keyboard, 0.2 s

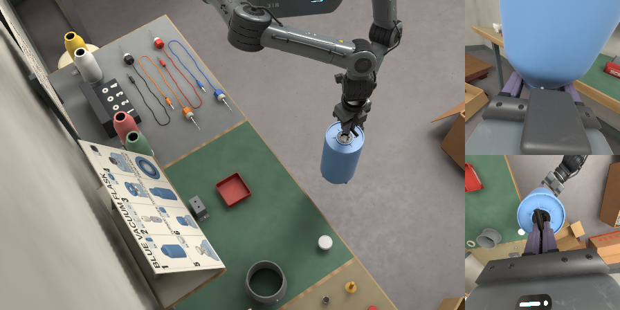R 231 1278 769, 0 100 0, 86 0 51, 9. L 223 1592 760, -36 0 -93, -93 -1 36, 67. Camera 1627, -8 88 47, 100 9 0

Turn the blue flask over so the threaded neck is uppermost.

R> r5 q6 x9 L> x8
